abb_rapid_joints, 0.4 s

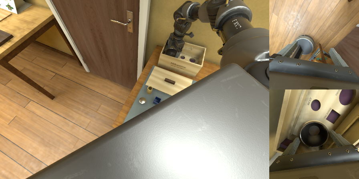R joints 80 48 -122 50 -54 18 20, 537 -592 86, 0 0 -100, -98 18 0, 105. L joints 125 55 -128 128 -71 10 -144, 412 371 318, 0 0 -100, 84 -54 0, 110. Torso joints 863. Base. Head -30 62. Camera 107 -32 739, 41 -23 -88, -50 -87 0
T_ROB_R: MoveAbsJ [80.4,48.4,-122.1,50.0,-54.1,18.5,20.0], vmax, fine, tool0;
T_ROB_R: g_MoveTo 105.3;
T_ROB_L: MoveAbsJ [125.0,54.6,-128.2,127.9,-71.4,10.3,-144.4], vmax, fine, tool0;
T_ROB_L: g_MoveTo 110.0;
Set_torso [862.9];
Set_base [0.0,0.0,0.0];
Set_head [-29.9,62.0];

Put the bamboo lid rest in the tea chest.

T_ROB_R: MoveAbsJ [90.5,55.6,-119.3,68.7,-63.0,10.4,26.7], vmax, fine, tool0;
T_ROB_L: MoveAbsJ [125.0,54.6,-128.2,127.8,-71.4,10.3,-144.4], vmax, fine, tool0;
